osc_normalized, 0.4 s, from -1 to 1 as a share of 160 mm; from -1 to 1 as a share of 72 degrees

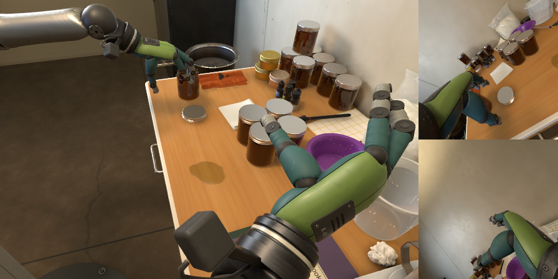R 539 -277 1000, 55 83 9, 75 -54 38, 96, tips 15 -12 123, 21 106 124, 4 106 125, -13 107 122, -28 104 102. L 546 184 786, 23 -4 -97, -93 29 -23, 83, tips 15 2 125, 21 -94 127, 4 -98 126, -12 -98 122, -28 -100 105. Camera 314 -427 1181, 36 64 -68, 87 -49 1

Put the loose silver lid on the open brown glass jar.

[0.000, 0.000, 0.000, 0.000, 0.000, 0.000, -1.00, 0.000, 0.000, 0.000, 0.000, 0.000, 0.000, 0.000, 0.000, 0.000, 0.000, 0.000, 0.000, 0.000, 0.000, 0.000, 0.010, -0.019, -0.019, 0.018, 0.009, -0.002, -0.67, 0.000, -0.051, 0.007, -0.002, -0.006, 0.004, 0.000, 0.014, 0.000, 0.000, 0.000, 0.000, 0.001, 0.016, 0.006]
